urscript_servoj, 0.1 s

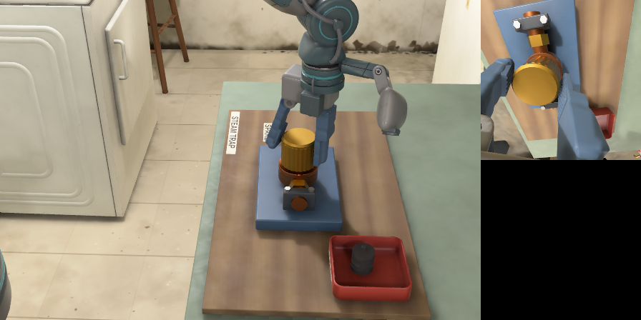R joints -21 53 73 0 54 133, 663 242 98, 0 0 -100, 93 -38 0, 69. Torso joints 302. Base. Camera 643 -634 691, -10 82 -57, 99 11 -2
servoj([-0.3642, 0.9301, 1.2747, 0.0036, 0.9354, 2.3217])
rq_move(59)
set_torso([0.302])
set_base([0.000, 0.000, 0.0000])

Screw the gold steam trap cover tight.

servoj([-0.3751, 0.9430, 1.2468, 0.0013, 0.9525, 2.0724])
rq_move(40)
set_base([0.000, 0.000, 0.0002])
